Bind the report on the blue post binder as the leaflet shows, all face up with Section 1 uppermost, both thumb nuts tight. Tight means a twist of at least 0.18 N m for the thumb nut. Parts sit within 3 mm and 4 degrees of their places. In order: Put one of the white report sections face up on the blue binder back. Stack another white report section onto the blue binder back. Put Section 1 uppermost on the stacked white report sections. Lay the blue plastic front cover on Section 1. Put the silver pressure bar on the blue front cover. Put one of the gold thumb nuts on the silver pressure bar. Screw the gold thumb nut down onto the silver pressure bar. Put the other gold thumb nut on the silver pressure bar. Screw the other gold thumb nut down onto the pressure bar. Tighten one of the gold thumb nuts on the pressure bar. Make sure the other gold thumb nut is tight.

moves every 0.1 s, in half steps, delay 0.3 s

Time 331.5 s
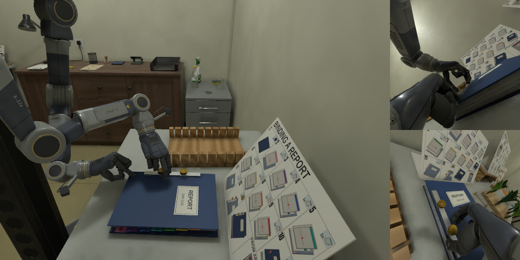C529 R469628407500600500559500419042t515518624i524576626m507575625r490541565l478539559e401578370 L443632405581558512443582490000t521456580i517452624m506457574r490460566l478461560e368579456

R498500499498408495500
R498498499499412493500 Li504518492
R498500499499418493500
R498500499501426494500
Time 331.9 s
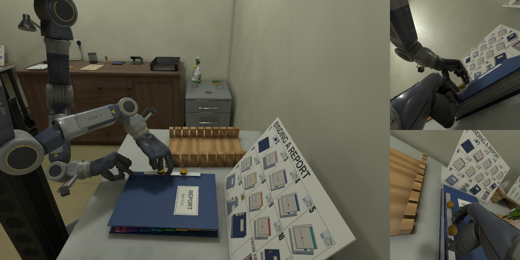C529 R469627407503600499591497459042t515518624i524576626m507575625r490540566l479539560e389580361 L443632405581557512443582490000t521456580i517452624m506457574r490460566l478461560e368579456

R501500498503434495500 Li504517492
R502500496503438495500
R502500496502440496500
R501500498502438496500
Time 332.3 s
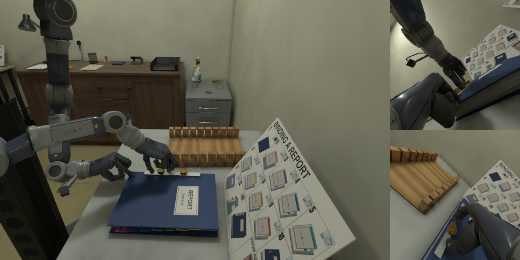C529 R469627407507600501598493521042t515518624i524576626m507575625r490540566l479539560e375580356 L443632405581557512443582490000t521456580i517453624m506457574r490460566l478461560e368579456

R503500499504438497500t500501500i500498500m500498500
R503500499504430497500t500504501i500494500m500495500
R502500501506416497500t500504500
R502500501506416497500t500505500m500496500
